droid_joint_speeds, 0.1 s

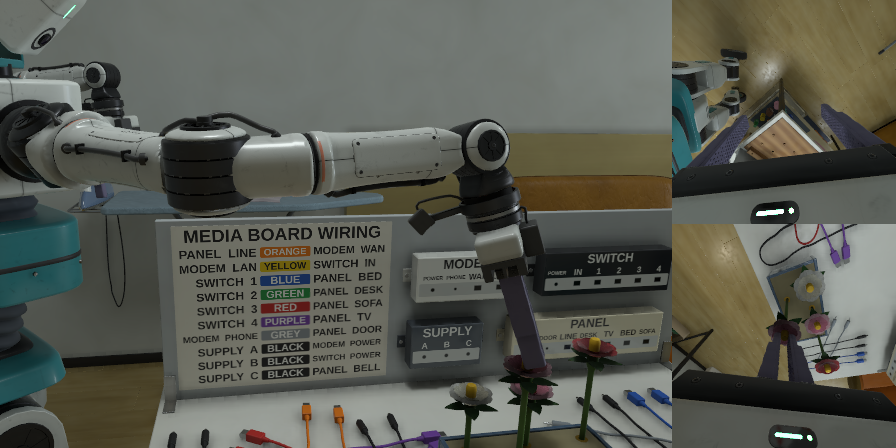R joints 127 91 -122 62 -104 78 -142, 353 -793 236, 14 -30 -94, 92 40 0, 13. L joints 112 59 -95 121 109 -88 -10, 381 205 314, 5 -14 -99, 95 30 0, 128. Torso joints 401. Base. Camera -272 -1004 538, 74 63 -23, 65 -76 2

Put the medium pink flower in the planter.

[-0.09, -0.01, -0.06, 0.01, 0.06, -0.12, 0.05, 0.91, 0.00, 0.00, 0.00, 0.00, 0.00, 0.00, 0.00, 0.00, 0.000, 0.000, 0.000, 0.00]
